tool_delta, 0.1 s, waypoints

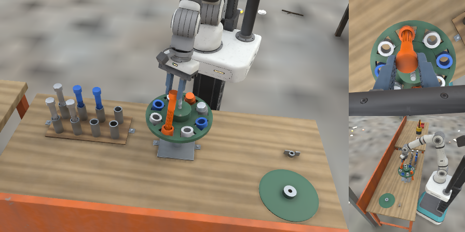R 29 670 750, -10 98 -18, -83 1 55, 30. Base. Camera 992, 3 72 69, 100 -4 0

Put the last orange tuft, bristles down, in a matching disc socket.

R501500552500500500490 B500500500
